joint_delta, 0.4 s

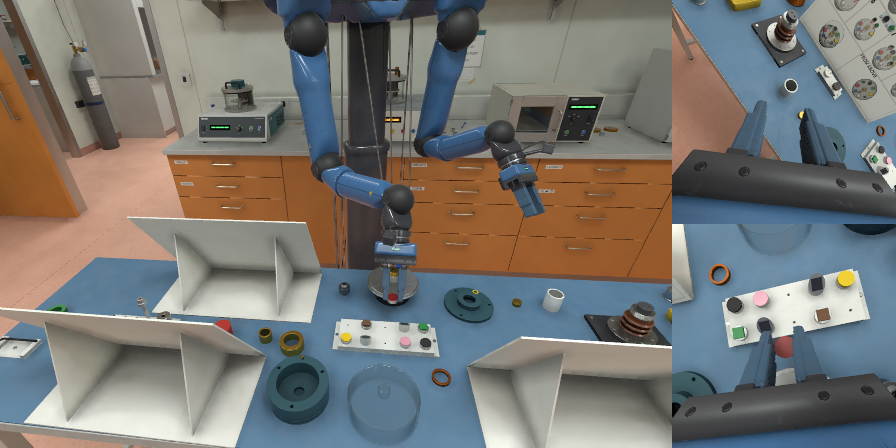R joints -25 7 93 -23 -75 -137, 563 -86 85, 53 -17 -83, -30 -96 0, 23. L joints 15 -18 135 0 -72 -160, 449 314 204, 68 19 -70, 48 -84 24, 40. Torso joints 793. Base. Camera 1147 -290 647, -85 11 -51, 15 99 -3

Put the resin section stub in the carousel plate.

R402422641518454446477 B500500500
